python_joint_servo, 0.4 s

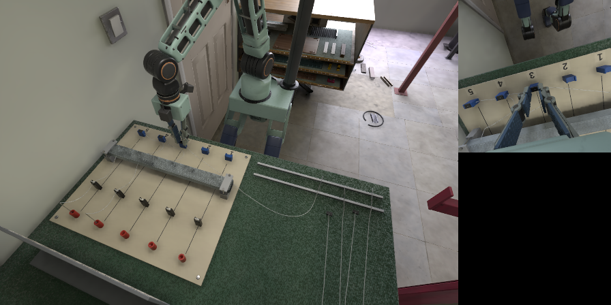R joints 16 14 -7 109 2 57 -23, 433 -160 53, 0 0 -100, 0 100 0, 20. Torso joints 236. Base. Camera 873 201 644, -58 -23 -78, -35 94 -2
arm.servo_j([0.271, 0.245, -0.120, 1.894, 0.032, 1.003, -0.406])
arm.gripper.move(0.020)
torso.move(0.236)
base.move(0.000, 0.000, 0.000)

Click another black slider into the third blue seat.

arm.servo_j([0.270, 0.239, -0.120, 1.890, 0.031, 1.014, -0.405])
